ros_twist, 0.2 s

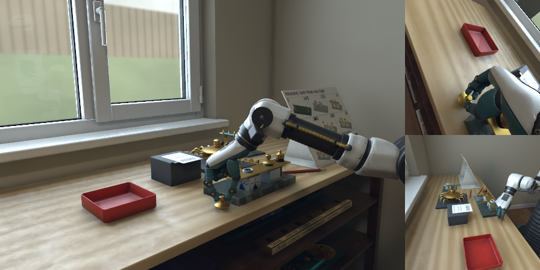R 580 -222 35, 0 0 -100, 99 11 0, 10, tips 14 32 124, 24 58 125, 6 55 125, -10 43 56, -22 41 51. Base. Camera 384 495 317, 32 -93 -18, -95 -32 -2

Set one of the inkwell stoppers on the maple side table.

twist: {linear: {x: 0.000, y: 0.000, z: 0.000}, angular: {x: 0.00, y: 0.00, z: 0.00}}
gripper: {position: 0.024}
thumb: {thumb_x: 0.000, thumb_y: -0.028, thumb_z: 0.001}
index: {index_x: 0.000, index_y: 0.037, index_z: 0.000}
middle: {middle_x: 0.000, middle_y: 0.051, middle_z: 0.001}
ring: {ring_x: 0.001, ring_y: -0.012, ring_z: 0.016}
little: {little_x: -0.003, little_y: 0.001, little_z: 0.013}
cmd_vel: {linear: {x: 0.000, y: 0.000}, angular: {z: 0.00}}
